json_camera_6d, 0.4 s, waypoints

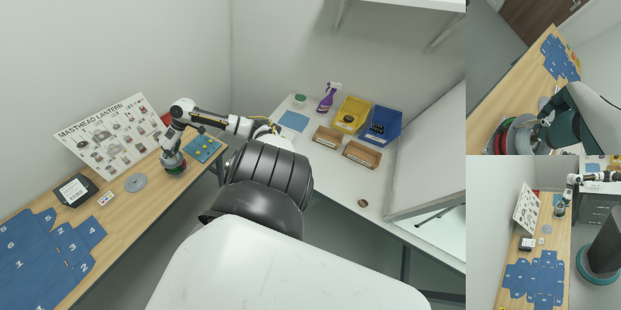R -271 -8 706, -20 50 84, -59 62 -52, 0, tips 15 36 124, 17 57 126, 7 45 63, -10 43 56, -22 42 51. Base. Head -69 54. Camera 1553, 0 -59 -81
{"arm": {"position": [-0.271, -0.008, 0.706], "rotation": [0.783, 0.598, -0.169, -0.587, 0.623, -0.516], "gripper": 0.000, "thumb": [0.015, 0.036, 0.124], "index": [0.017, 0.057, 0.126], "middle": [0.007, 0.045, 0.063], "ring": [-0.010, 0.043, 0.056], "little": [-0.022, 0.042, 0.051]}, "base": [0.000, 0.000, 0.000], "head": [-1.196, 0.940]}

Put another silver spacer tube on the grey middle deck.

{"arm": {"position": [-0.271, 0.011, 0.731], "rotation": [0.783, 0.598, -0.169, -0.588, 0.624, -0.516], "gripper": 0.000, "thumb": [0.016, 0.046, 0.121], "index": [0.018, 0.045, 0.121], "middle": [0.007, 0.045, 0.063], "ring": [-0.010, 0.043, 0.056], "little": [-0.022, 0.042, 0.051]}, "base": [0.000, 0.000, 0.000], "head": [-1.195, 0.940]}
